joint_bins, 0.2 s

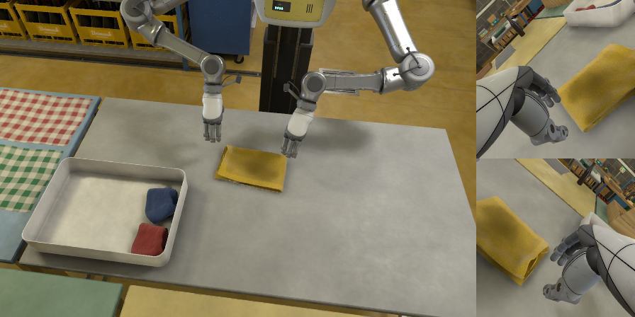R joints 51 65 -81 127 22 -66 87, 570 -218 111, -1 0 -100, 100 8 -1, 44, tips 14 20 134, 24 81 136, 6 81 135, -12 81 131. L joints 54 40 -75 116 25 -75 77, 597 45 111, 0 0 -100, -96 27 0, 44, tips 14 -21 134, 24 -81 135, 6 -81 135, -11 -81 131. Torso joints 803. Base. Camera 1423 -20 1065, -61 -9 -79, -15 99 1

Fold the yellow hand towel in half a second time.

127 113 129 116 124 118 138 80 129 134 128 129 122 128 128 123 128 128 122 128 128 128 128 127 128 129 128 109 128 128 128 128 128 128 128 128 128 128 128 128 128 128 128 128
